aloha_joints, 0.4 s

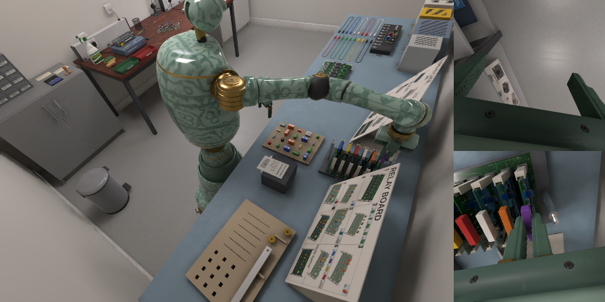R joints 89 14 85 58 64 112 -139, 479 -610 961, 0 0 -100, 52 -85 0, 9. L joints 14 -3 -23 91 42 -122 65, 398 105 706, 0 0 -100, 0 100 0, 110. Torso joints 327. Base. Camera -166 -869 1697, 16 62 -77, 89 -42 -15
[0.252, -0.045, -0.393, 1.588, 0.741, -2.130, 1.131, 1.00, 1.554, 0.244, 1.480, 1.010, 1.123, 1.948, -2.428, 0.08, 0.327, 0.000, 0.000, 0.000]

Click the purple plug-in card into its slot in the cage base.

[0.257, -0.048, -0.395, 1.580, 0.738, -2.130, 1.133, 1.00, 1.510, 0.260, 1.495, 0.972, 1.180, 1.904, -2.386, 0.00, 0.327, 0.000, 0.000, 0.000]
